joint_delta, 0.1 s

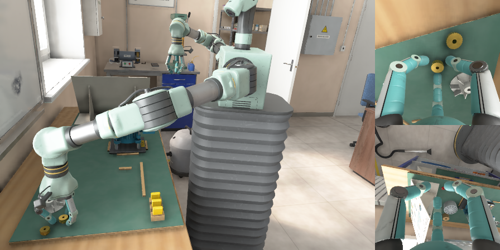R joints 137 80 -113 122 -120 133 86, 329 -412 316, 0 0 -100, 5 100 0, 31, tips 0 -23 147, 20 12 146, -20 12 147. L joints 83 52 -109 56 -102 79 10, 545 508 30, 0 0 -100, 86 51 0, 37, tips 0 26 146, 23 -14 146, -23 -13 147. Torso joints 448. Base. Camera 176 1104 576, 4 -93 -36, -100 -7 6

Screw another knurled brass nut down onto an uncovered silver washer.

R500500500500500500500501t500500500i499500500m500500500 L500500500500500500501486t500491500i493505500m507504500 B500500500
